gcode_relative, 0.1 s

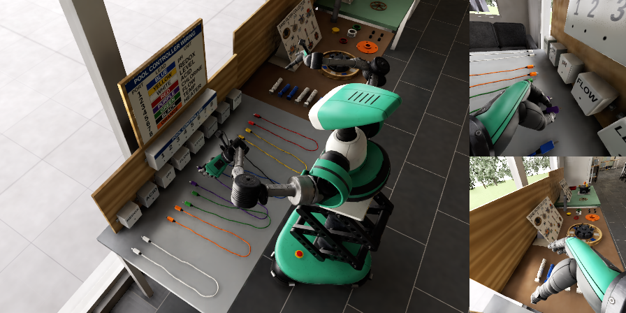R 495 -399 263, 70 1 -71, 1 -100 0, 96, tips 15 -12 123, 21 106 124, 4 106 125, -13 107 122, -28 104 102. L 598 268 60, 64 -1 -77, 0 -100 1, 2, tips 15 -35 124, 17 -58 125, 6 -44 66, -10 -40 58, -21 -40 53. Base. Camera -14 975 1353, 32 -52 -79, -85 -53 0

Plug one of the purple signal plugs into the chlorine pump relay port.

T2 G91 G1 X-3.2 Y-0.1 Z22.6 A0.0 B0.0 C0.0 S0.0
T2 M100 (ring) 0.1 -0.8 -0.9
T2 M100 (little) -0.4 -0.9 -1.0
